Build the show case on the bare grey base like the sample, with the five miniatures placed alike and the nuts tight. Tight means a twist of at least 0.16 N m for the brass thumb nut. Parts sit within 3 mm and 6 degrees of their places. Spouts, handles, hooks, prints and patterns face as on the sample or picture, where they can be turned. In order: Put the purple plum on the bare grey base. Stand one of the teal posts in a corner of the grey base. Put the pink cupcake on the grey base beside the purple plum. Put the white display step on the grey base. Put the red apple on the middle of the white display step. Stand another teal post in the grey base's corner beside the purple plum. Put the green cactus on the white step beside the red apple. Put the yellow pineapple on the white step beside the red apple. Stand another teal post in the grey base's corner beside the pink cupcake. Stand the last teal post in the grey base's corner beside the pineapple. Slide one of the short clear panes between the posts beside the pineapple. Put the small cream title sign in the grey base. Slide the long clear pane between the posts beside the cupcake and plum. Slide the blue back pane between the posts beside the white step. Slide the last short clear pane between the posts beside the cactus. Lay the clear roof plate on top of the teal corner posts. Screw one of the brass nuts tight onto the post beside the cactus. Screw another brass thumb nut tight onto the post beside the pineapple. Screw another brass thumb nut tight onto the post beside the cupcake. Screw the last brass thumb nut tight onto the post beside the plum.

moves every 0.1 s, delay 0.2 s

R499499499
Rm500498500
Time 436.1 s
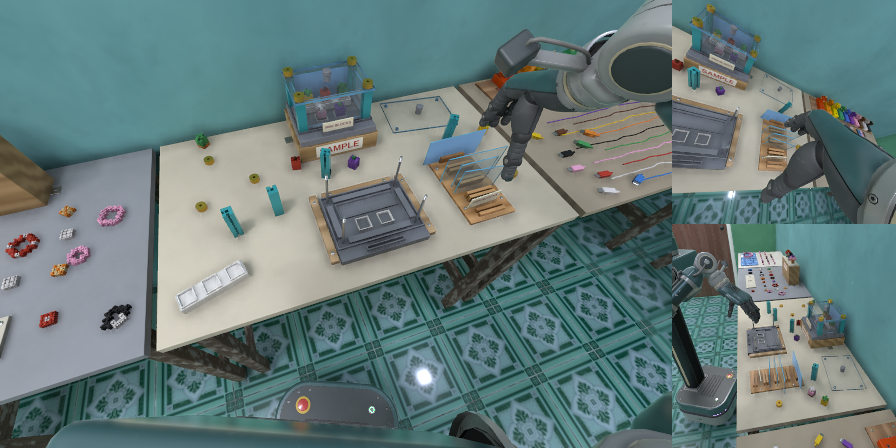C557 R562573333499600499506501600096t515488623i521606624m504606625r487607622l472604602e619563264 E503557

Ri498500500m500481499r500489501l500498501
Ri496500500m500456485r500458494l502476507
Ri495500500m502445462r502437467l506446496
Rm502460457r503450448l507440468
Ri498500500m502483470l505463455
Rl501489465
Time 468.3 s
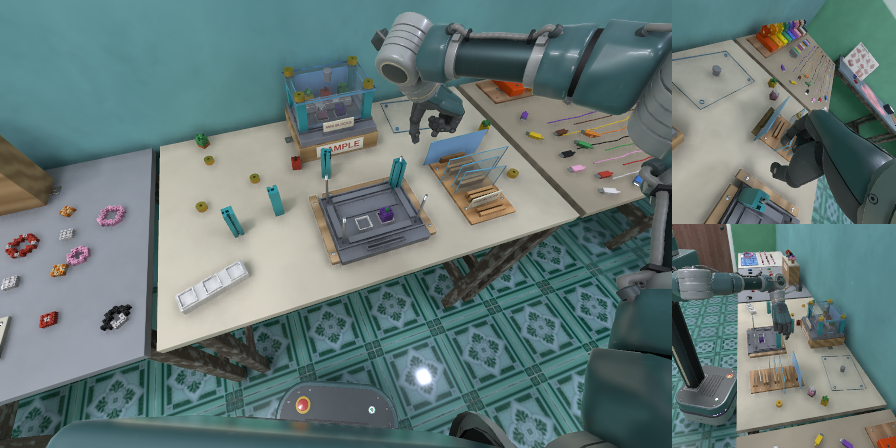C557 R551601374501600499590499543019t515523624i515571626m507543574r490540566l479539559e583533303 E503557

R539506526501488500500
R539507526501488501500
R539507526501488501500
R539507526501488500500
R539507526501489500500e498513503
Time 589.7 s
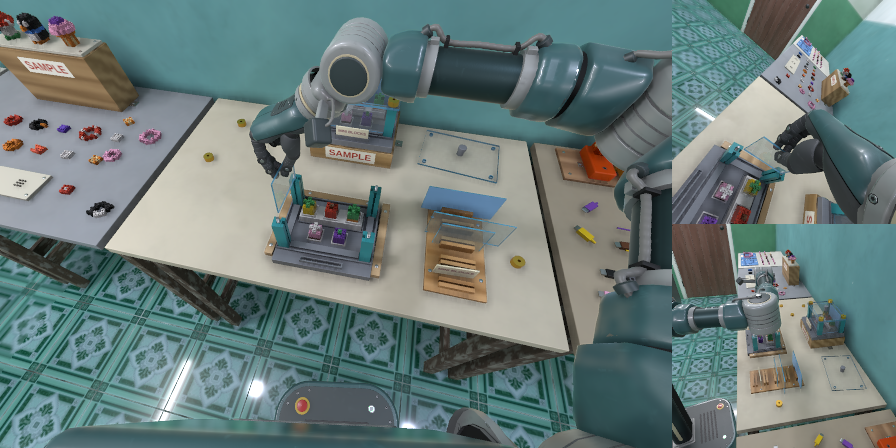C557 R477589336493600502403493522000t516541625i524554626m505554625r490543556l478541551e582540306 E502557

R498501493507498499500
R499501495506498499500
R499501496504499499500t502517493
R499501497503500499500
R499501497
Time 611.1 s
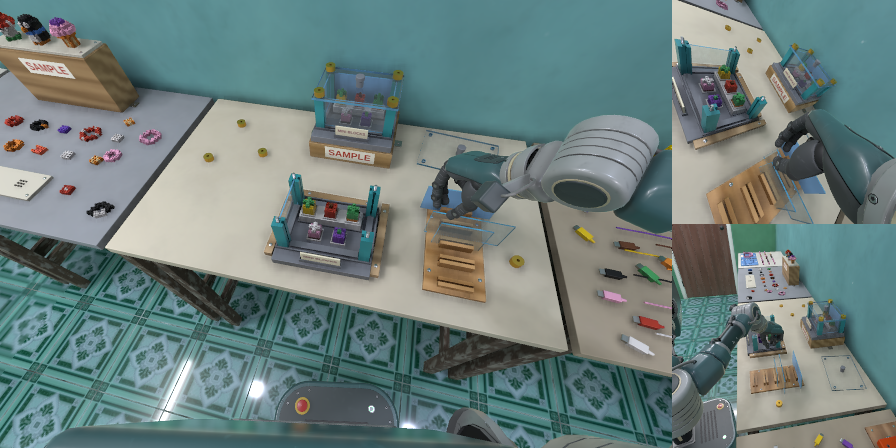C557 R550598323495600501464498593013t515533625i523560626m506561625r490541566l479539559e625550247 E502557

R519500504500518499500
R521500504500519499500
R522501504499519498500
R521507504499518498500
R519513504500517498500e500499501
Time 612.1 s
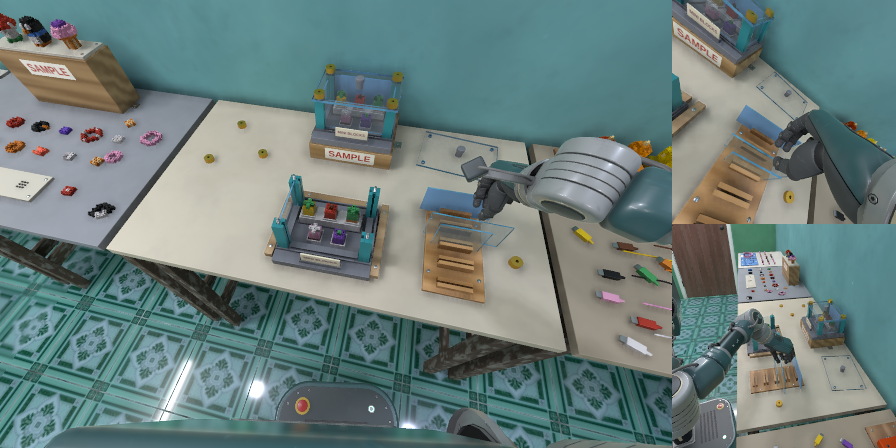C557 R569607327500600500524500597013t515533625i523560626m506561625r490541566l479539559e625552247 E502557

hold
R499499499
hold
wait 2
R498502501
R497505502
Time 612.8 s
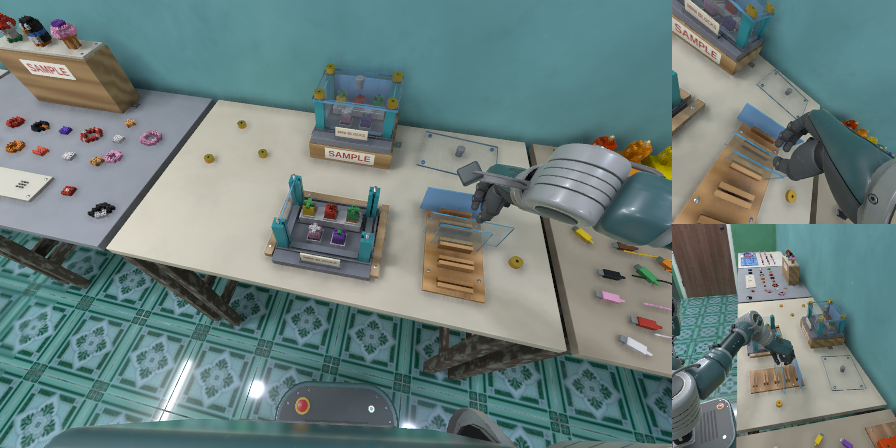C557 R569608327500600500524500597013t515533625i523560626m506561625r490541566l479539559e625552247 E502557

R497507502
R498507501
R499508500
R499510499
R499510499
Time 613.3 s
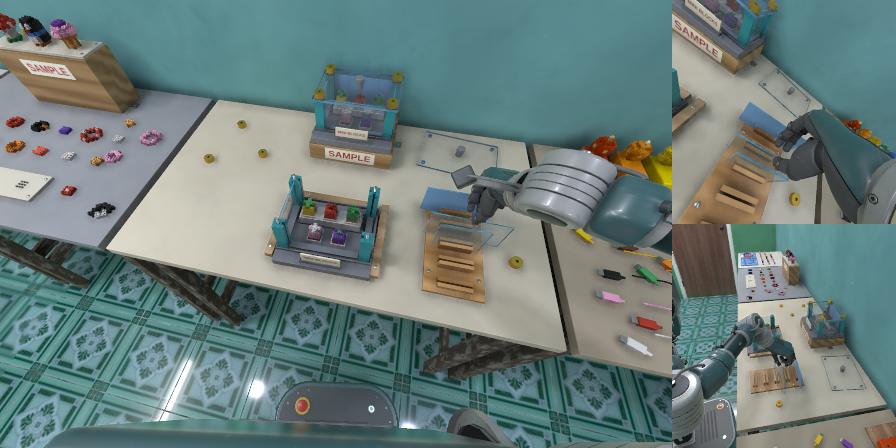C557 R568611328500600500524500597013t515533625i523560626m506561625r490541566l479539559e625553249 E502557

R499509499
R499506499
R499504499
hold
hold
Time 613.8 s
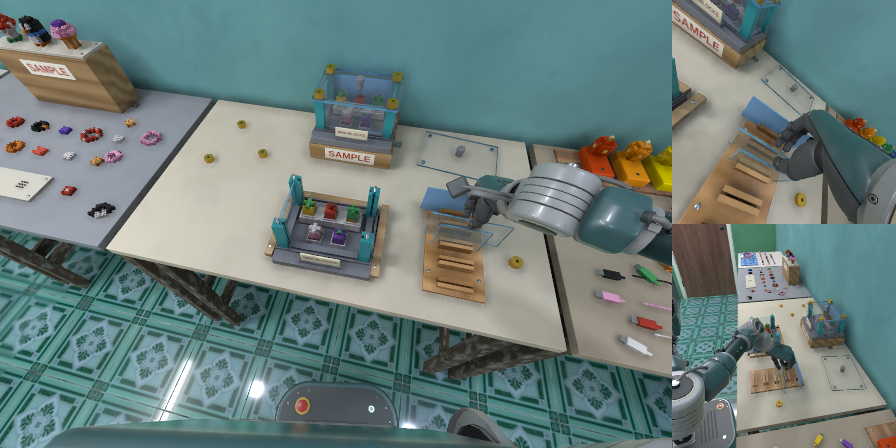C557 R568616328500600500524500597013t515533625i523560626m506561625r490541566l479539559e625554249 E502557

hold
Rt500506500i500493500m500495500
hold
Rt500507500i500492499m500495500
Rt500506500i500495499m500495500
Rt500502499i500498499m500495500
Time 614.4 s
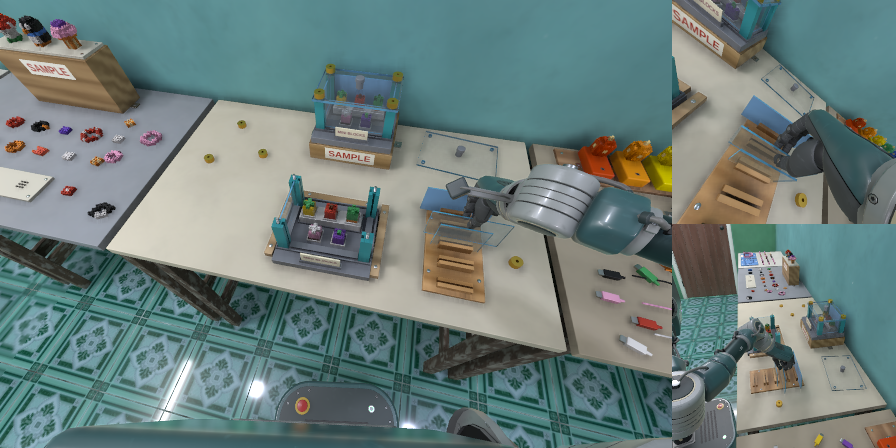C557 R568616328500600500524500597003t515538625i524555626m506557625r490541566l479539559e625554249 E502557

Rt501506498i499497499m500498499
Rt502513495i499494498m500496497r500500498l500500499
Rt502519493i498492497m500495496r500500497l501500497
Rt502520493i498491496m499493496
Ri497491496r500500497l501501497
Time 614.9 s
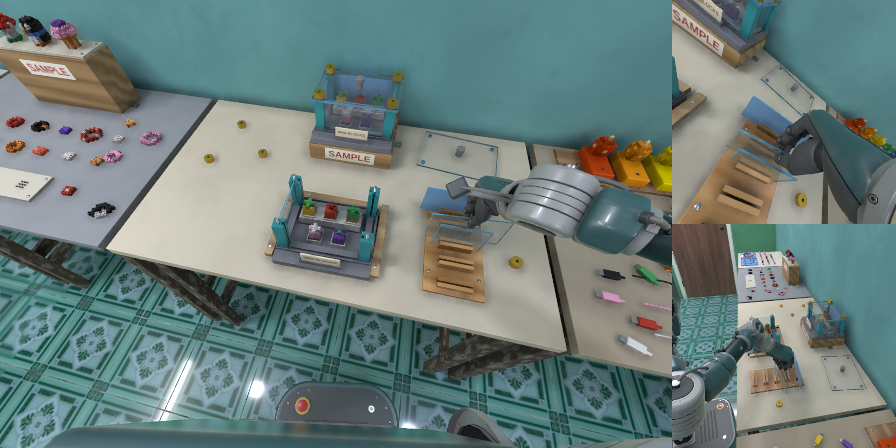C557 R568616328500600500524500597000t515540625i524553626m506555625r490541565l478539559e625554249 E502557

R499494499t503518493m499492496r500500497
R499485499l500500498
R499472499i498490496r500500497l500500498
R499460499
R490457498r500500497l500501498
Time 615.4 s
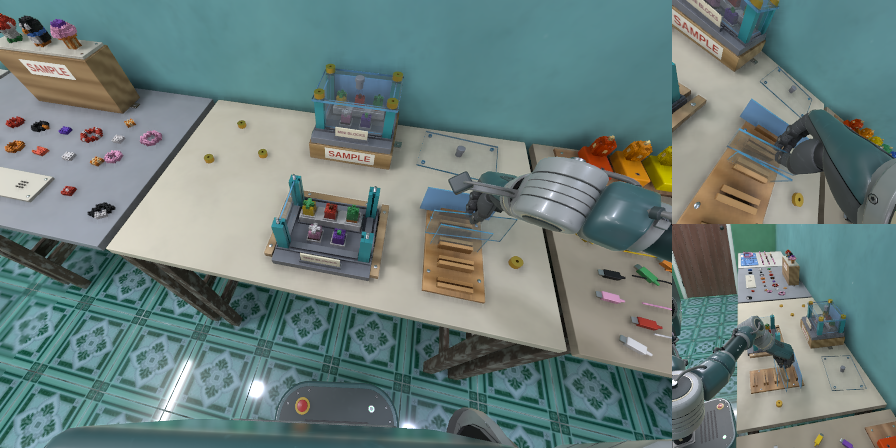C557 R568612328500600500524500597000t514541624i524553626m506555625r490540561l479540555e625554249 E502557

R474464496500499499500
R460476495
R452485494501500498500r499501498l500501498
R448490493501500498500e479482551
R448491492501500498500e473475552
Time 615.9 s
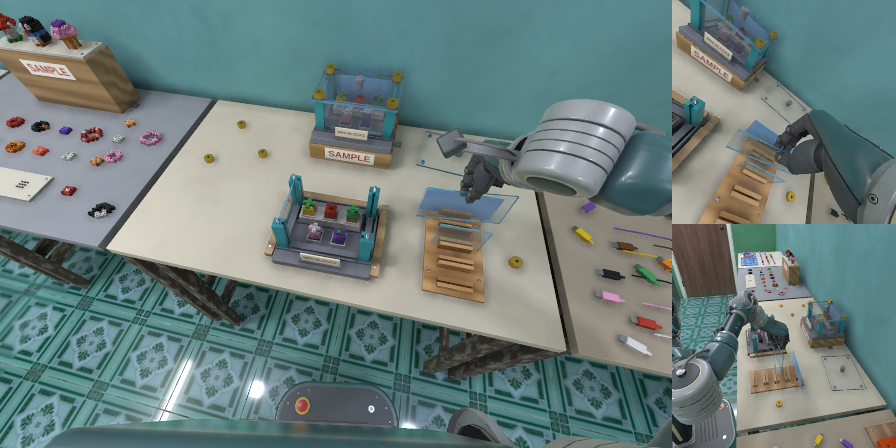C557 R556594327501600500523499597000t514541625i524553626m506555625r491540558l479541552e623550257 E502557

R449490492501500498500r500502499
R448491492501499498500
R448492493501499498500
R447491493e450479544
R447491493500499499500e445462534
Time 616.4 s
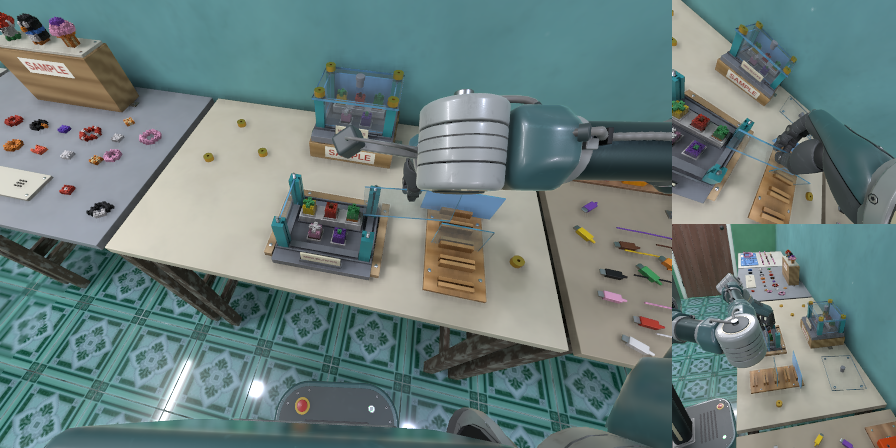C557 R529588323505600503523496597000t515541625i524553626m506555625r490543556l478542551e606540286 E502557

R447491492501499498500e441452525
R448493492e440460519
R450496493501499499500e442468513
R462503495500499499500e454480508
R479513496e473496506
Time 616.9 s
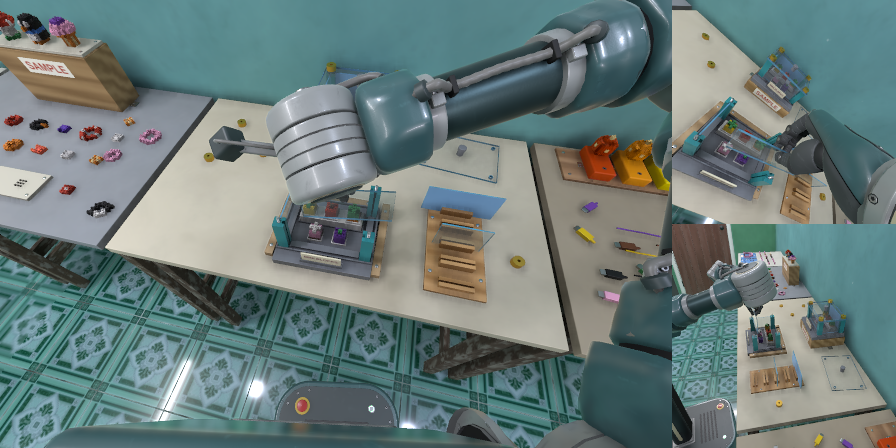C557 R501584319508600505522494597000t515541625i524553626m506555625r490543556l478542551e575522304 E502557

R493514498500500500500
R499508499
hold
hold
hold
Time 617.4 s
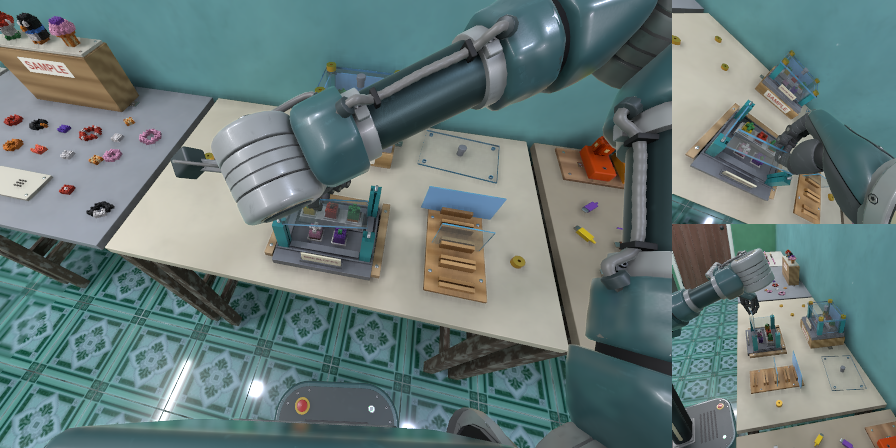C557 R494589318509599505521493597000t515541625i524553626m506555625r490543556l478542551e561517307 E502557

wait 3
R499501499501504500500
R499501499503507501500
R499502499502506500500
R500503499501504500500
R500505499
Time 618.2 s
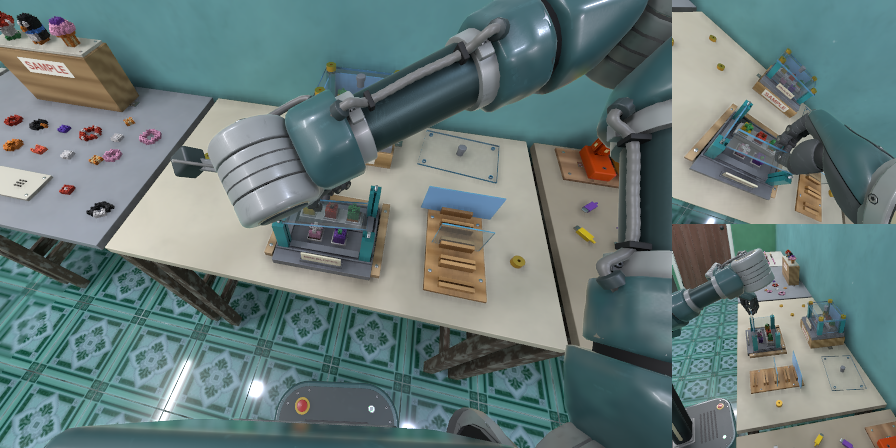C557 R494589318509599506526492596000t515541625i524553626m506555625r490543556l478542551e560518308 E502557

R499507499
R497505500
R496503500
R498503499501500502500
R501504498501500504500
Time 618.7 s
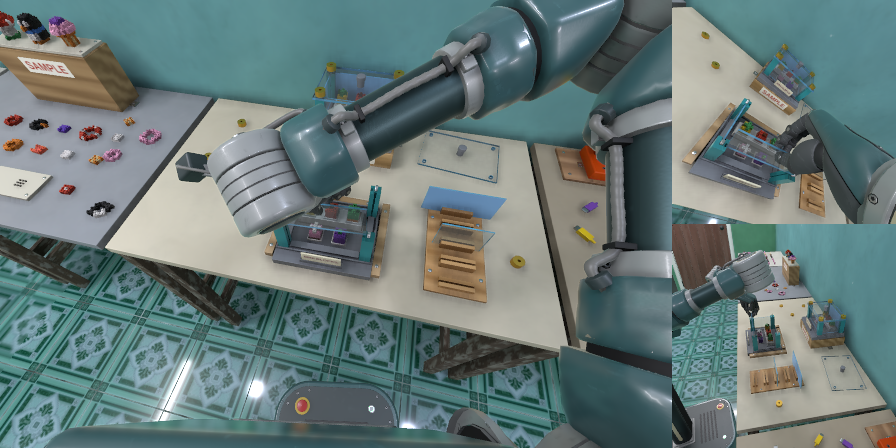C557 R494592318509599507530491595000t515541625i524553626m506555625r490543556l478542551e558519309 E502557

R503506498501500505500
R503507498501500505500
R502504499i497489496
R500501499
hold
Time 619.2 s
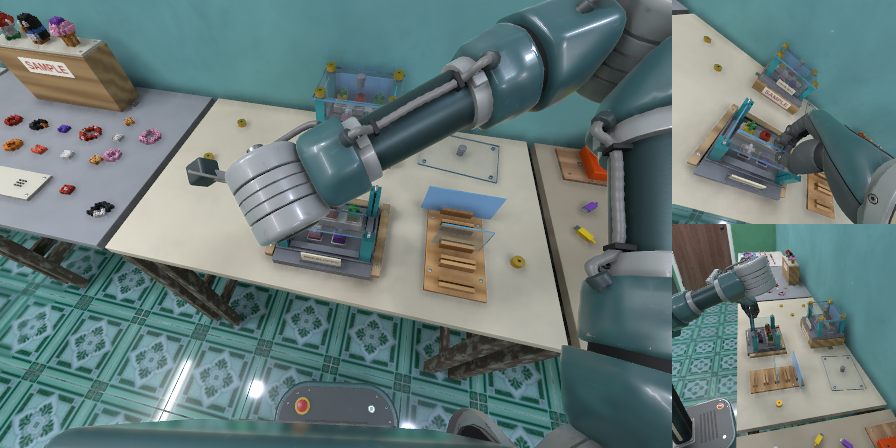C557 R494594318502600508530491595000t515541625i524553626m506555625r490543556l478542551e562522309 E502557

hold
hold
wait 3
R499507499
R499515499
R499521499
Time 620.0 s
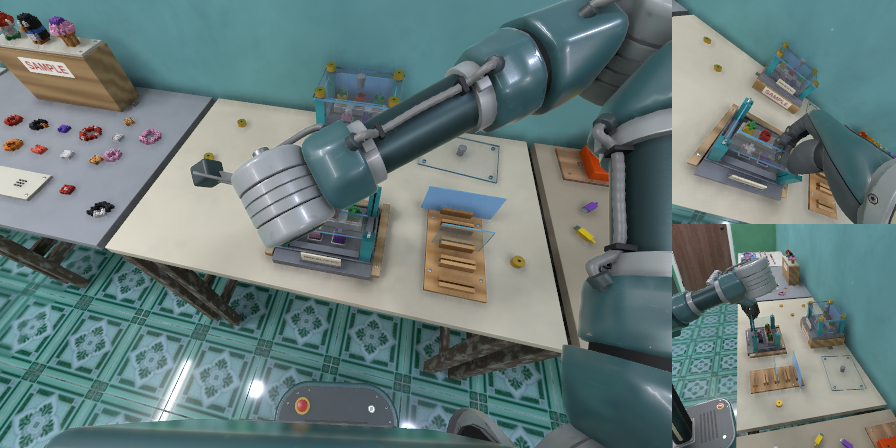C557 R495595318502600508531492595000t514541625i525552626m506555625r490543556l478542551e562522309 E502557

R499524499e494511505
R499523499
R499520499
R500516499
R500513499
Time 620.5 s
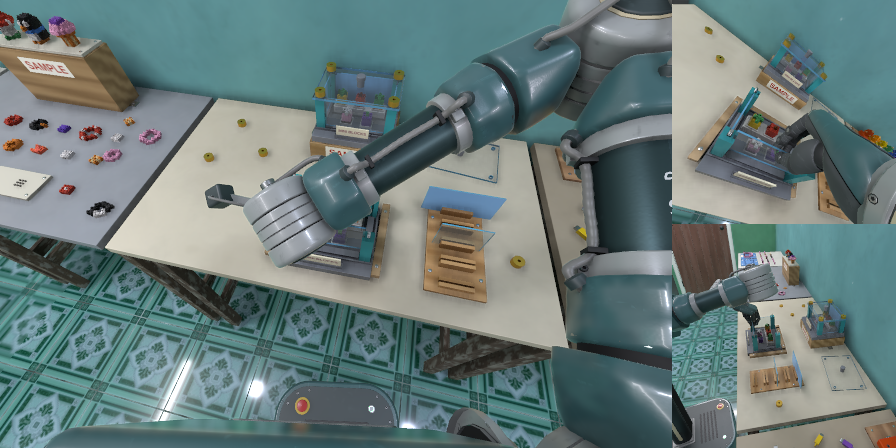C557 R495606318502600508530492595000t514541625i525552626m506555625r490543556l478542551e559528312 E502557

R499507499
hold
Rt504518493i496489495
hold
Rt503513495i497492496m500494497
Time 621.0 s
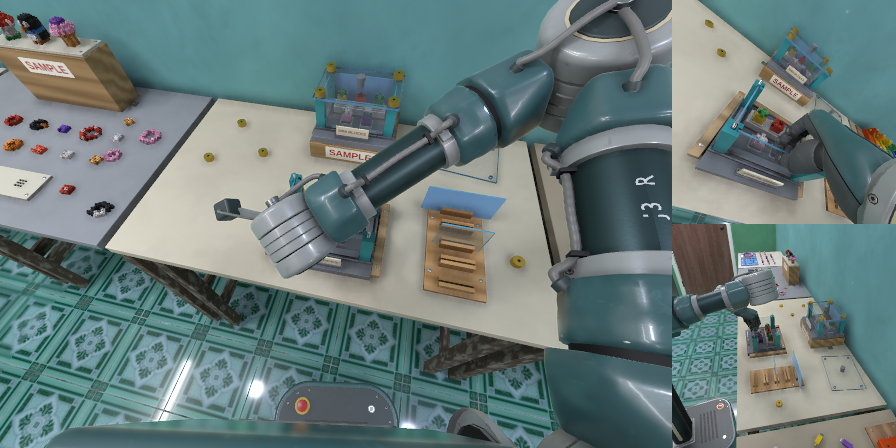C557 R495611318502600509530491595000t514541625i524552626m506555625r490543556l478542551e558532313 E502557

Rt501505499i500497499m500498499
Rt500499500i501500500m500501500
R499500499t500499500i501501500m500501500
Rt500498500i500502500m500502500
Rt500498500i500503500m500503500
Rt501494500i500507500m500506500r500499501l500499501
Rr500499502
Ri499504500m500502500r500498506l500499504
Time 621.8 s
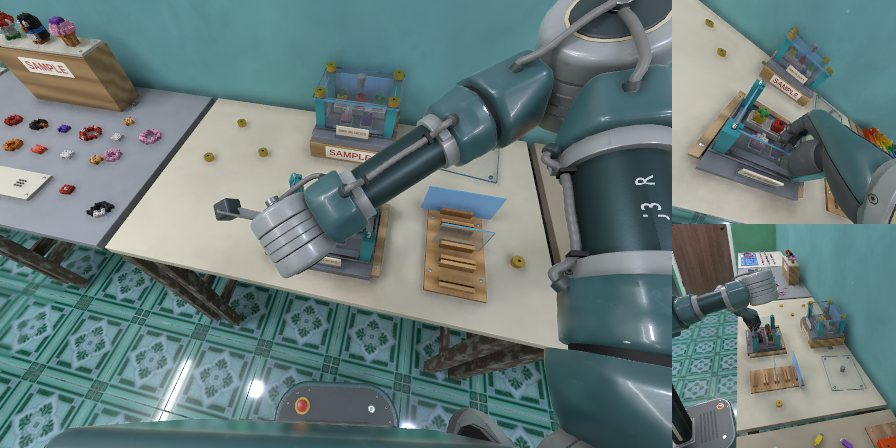C557 R495611318502600508530491595005t514537625i524555626m506558625r490543556l478542551e558532313 E502557

Rr500499504l500499504
Rm500499500l501499506
Rr500500502l500500503
Rl500500503
Rr500500502l500500502
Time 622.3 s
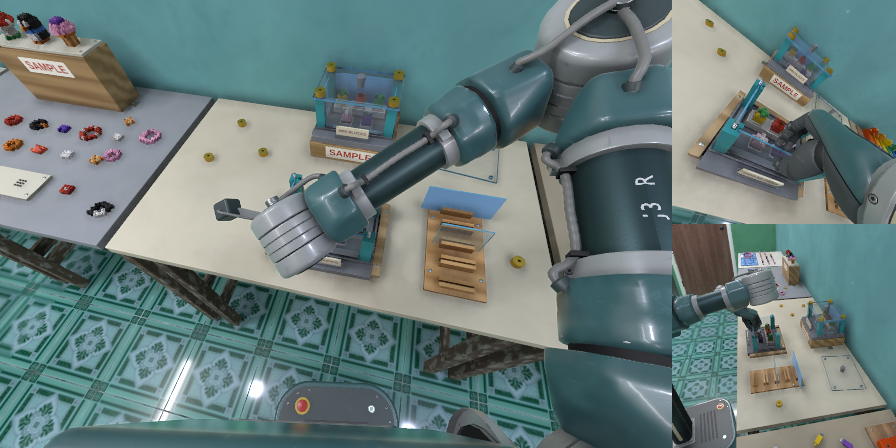C557 R495611318502600508530491595013t515533625i524561626m506561625r490541561l478540557e558532313 E502557

Rr500500502l501499502
Rr500500502
Rr500500502
R499498499r500500502
R499492499
R502484499
R512479503
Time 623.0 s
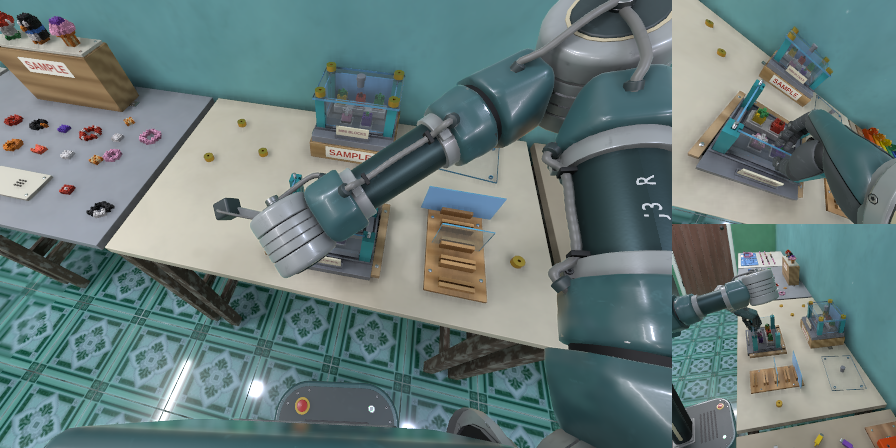C557 R495610318502600508530492595013t515532625i524561626m506561625r490541566l479539560e558532313 E502557

R525478507499499500500e537482484
R536486511
R543494512499499500500
R545498513499498500500
R545498514499498500500e555501466
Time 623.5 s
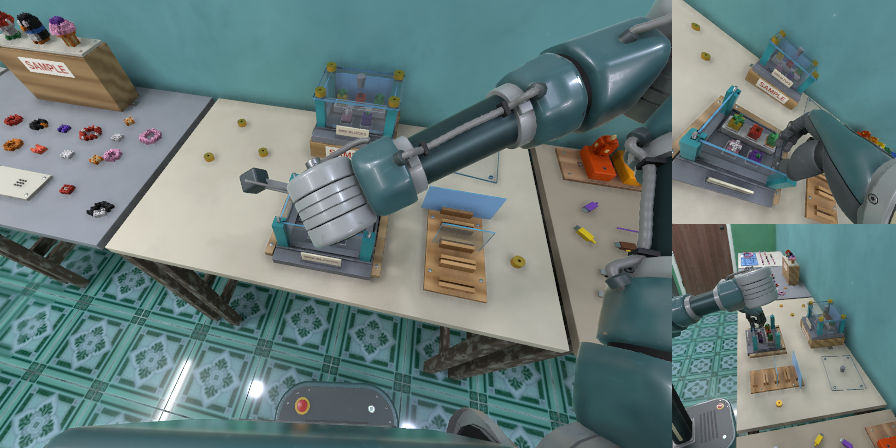C557 R507601322501600507530493595013t515532625i524561626m506561625r490541566l479539560e573525307 E502557

R545498514499498500500e551502462
R545498513498498500500e547507460
R545498513e543510459
R545498514499499500500e538511458
R545498515499498500500e532511458
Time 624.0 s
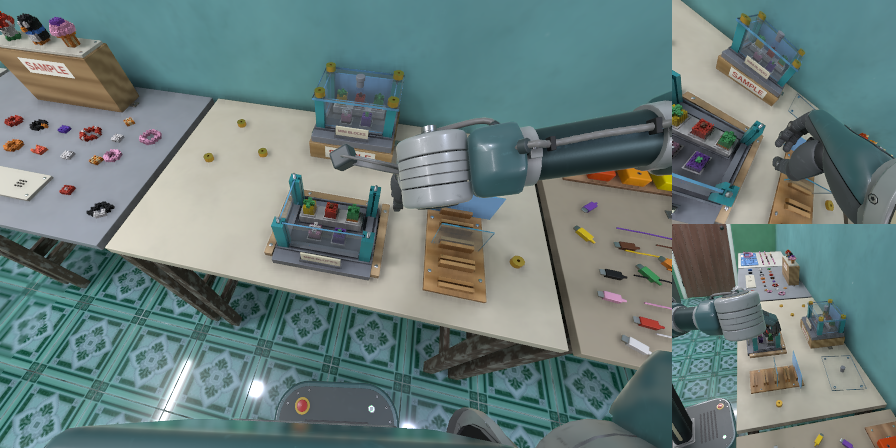C557 R532601330500600504526496596013t515532625i524561626m506561625r490541566l479539560e601527288 E502557

R545498514499498500500
R545497514499499500500
R544498513499499500500
R542503513499498499500
R537509511
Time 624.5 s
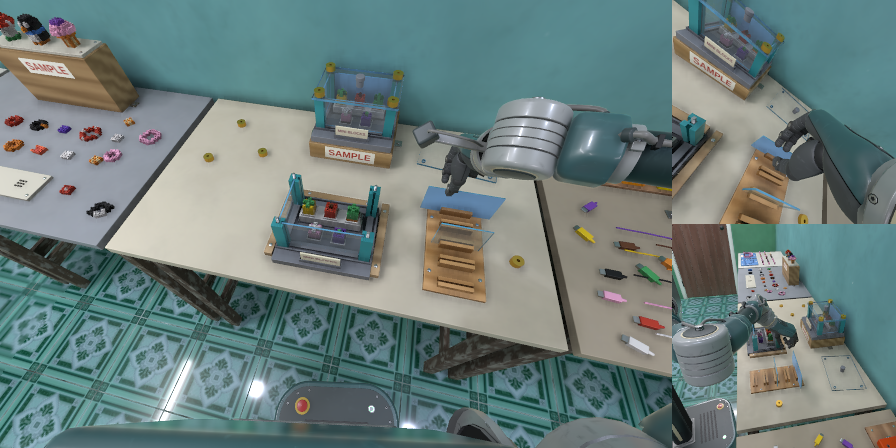C557 R557600338500600501523499597013t515532625i524561626m506561625r490541566l479539560e617534267 E502557

R522515506
R507516502500500500500
R500510500
hold
hold
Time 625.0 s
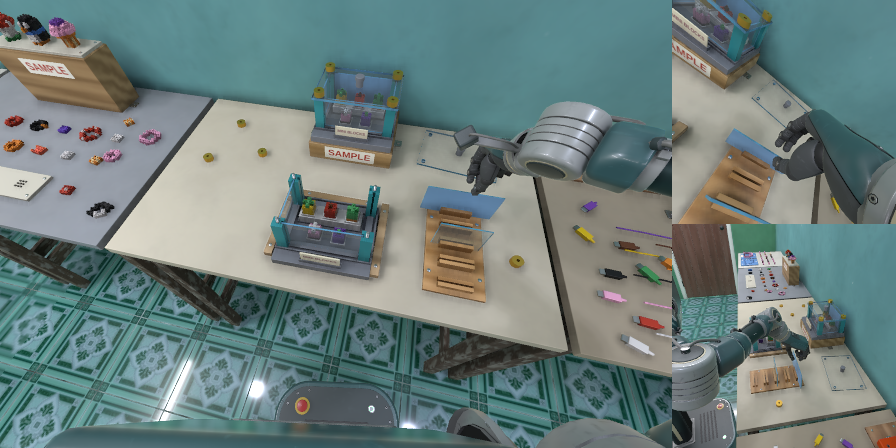C557 R570606342500600500522500598013t515532625i524561626m506561625r490541566l479539560e621540258 E502557

hold
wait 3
R497508502
R495516505500501500500
R496520504
R497518502
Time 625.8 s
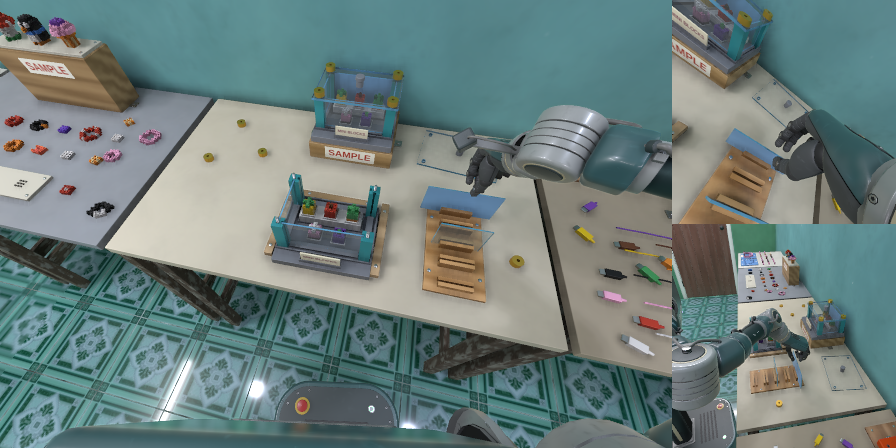C557 R570608343500600500522500598013t515532625i524561626m506561625r490541566l479539560e621540259 E502557

R499511499
hold
R499500499
hold
Rt500504500i500496500m500498501
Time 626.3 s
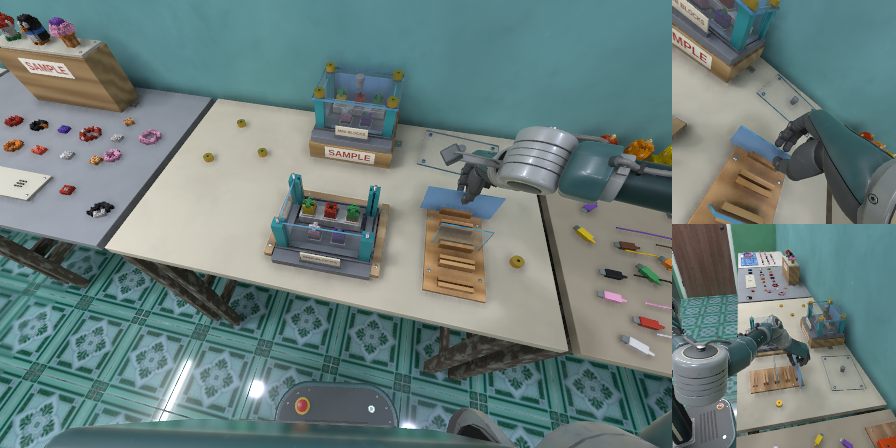C557 R569615344500600500523500597013t515532625i524561626m506561625r490541566l479539560e620542263 E502557

Rt500507500i500494500m500496501
Ri500494500m500495500
Rt500506499i500494499m500494499
Rt500505499i500495499m500494499
Rt500502500i500499500m500497500
